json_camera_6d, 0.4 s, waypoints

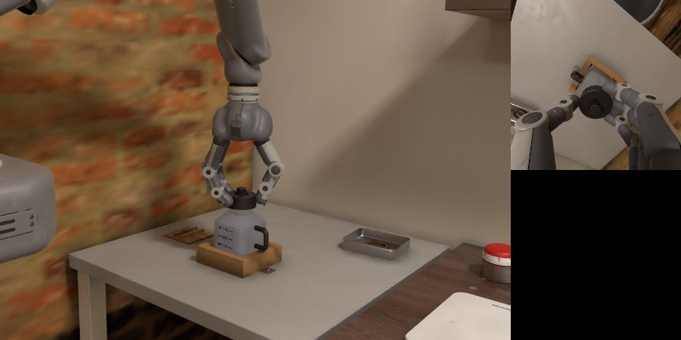R -28 43 1102, -3 98 21, -99 -6 14, 56, tips 0 -40 176, 30 20 177, 0 38 178, -30 27 178. Base. Camera 420, 3 -98 -21
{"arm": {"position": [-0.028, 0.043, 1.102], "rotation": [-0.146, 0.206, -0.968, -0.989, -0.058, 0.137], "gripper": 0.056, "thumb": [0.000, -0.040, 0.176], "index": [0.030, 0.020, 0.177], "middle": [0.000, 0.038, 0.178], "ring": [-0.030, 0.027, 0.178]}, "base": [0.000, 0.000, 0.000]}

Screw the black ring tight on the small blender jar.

{"arm": {"position": [-0.027, 0.043, 1.104], "rotation": [-0.847, 0.088, -0.524, -0.530, -0.195, 0.825], "gripper": 0.038, "thumb": [0.000, -0.012, 0.168], "index": [0.030, 0.005, 0.173], "middle": [0.000, 0.021, 0.175], "ring": [-0.030, 0.009, 0.173]}, "base": [0.000, 0.000, 0.000]}
